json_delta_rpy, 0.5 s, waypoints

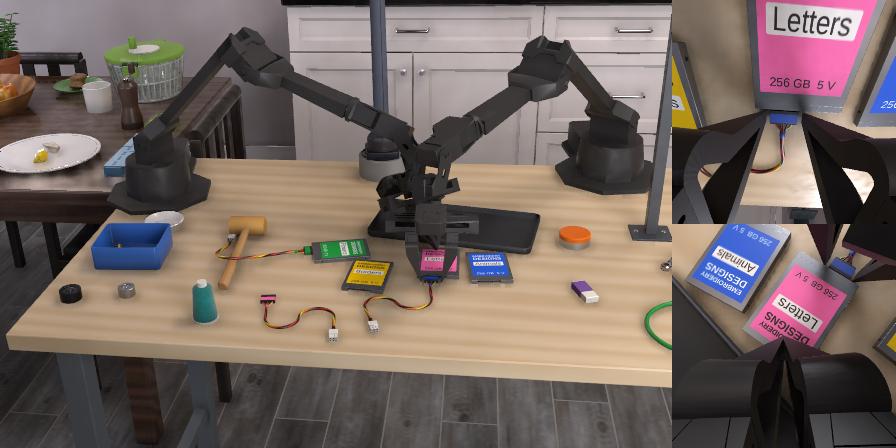R 373 66 818, 44 23 -87, 48 -88 1, 0. L 477 49 814, 18 -2 -98, 15 99 0, 32. Camera 1751 -107 1534, -90 0 -44, 2 100 -4

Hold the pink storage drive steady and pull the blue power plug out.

{"left": {"position": {"x": -0.4, "y": -0.7, "z": 0.0}, "rotation": {"roll": -0.2, "pitch": 0.0, "yaw": 1.0}, "grip": 0.28}}
